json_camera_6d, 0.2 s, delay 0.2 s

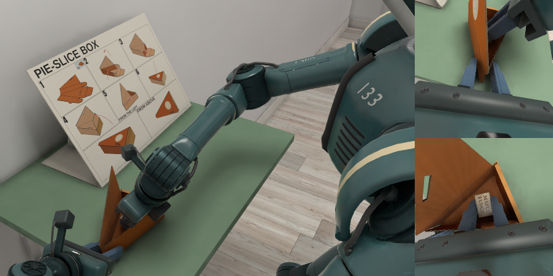R -155 163 817, -42 54 73, 56 -48 68, 27. L -188 212 756, 32 0 95, 92 25 -31, 26. Base. Camera 635, 1 -81 -58
{"right": {"position": [-0.155, 0.163, 0.817], "rotation": [-0.714, -0.693, 0.096, 0.557, -0.479, 0.678], "gripper": 0.027}, "left": {"position": [-0.188, 0.212, 0.756], "rotation": [0.239, -0.968, -0.079, 0.918, 0.252, -0.307], "gripper": 0.026}, "base": [0.000, 0.000, 0.000]}

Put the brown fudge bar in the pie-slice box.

{"right": {"position": [-0.156, 0.162, 0.817], "rotation": [-0.715, -0.692, 0.097, 0.557, -0.480, 0.678], "gripper": 0.042}, "left": {"position": [-0.187, 0.216, 0.758], "rotation": [0.242, -0.968, -0.071, 0.917, 0.252, -0.309], "gripper": 0.017}, "base": [0.000, 0.000, 0.000]}
